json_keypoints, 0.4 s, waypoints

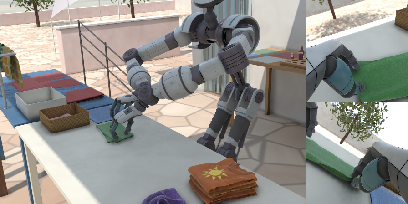R 743 -104 36, 55 0 -84, 84 -1 55, 0, tips 21 45 154, 30 65 156, 5 63 154. L 829 125 39, 4 -33 -94, -100 2 -4, 39, tips 21 -28 153, 30 -88 155, 6 -88 154. Base. Camera 1583 1714 747, -49 -82 -30, -85 53 -5
{"right": {"points": [677.2, -103.6, 135.9, 734.8, -103.7, 30.1, 751.5, -103.8, 41.1], "thumb": [20.7, 44.6, 153.9], "index": [29.8, 64.8, 155.5], "middle": [5.1, 63.1, 154.0]}, "left": {"points": [825.1, 165.3, 152.4, 799.8, 125.6, 38.1, 859.1, 124.6, 40.7], "thumb": [21.3, -28.4, 152.8], "index": [29.9, -88.1, 154.5], "middle": [5.9, -88.4, 154.3]}, "base": [0.0, 0.0, 0.000]}

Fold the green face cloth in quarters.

{"right": {"points": [676.8, -103.7, 136.1, 734.4, -103.7, 30.4, 751.2, -103.8, 41.4], "thumb": [26.3, 83.6, 136.3], "index": [28.5, 37.1, 142.2], "middle": [7.0, 52.7, 148.1]}, "left": {"points": [825.5, 165.4, 136.7, 800.3, 125.0, 22.5, 859.9, 124.2, 25.3], "thumb": [21.4, -28.8, 153.1], "index": [29.8, -88.3, 154.3], "middle": [5.9, -88.2, 154.1]}, "base": [-0.1, -0.1, 0.000]}
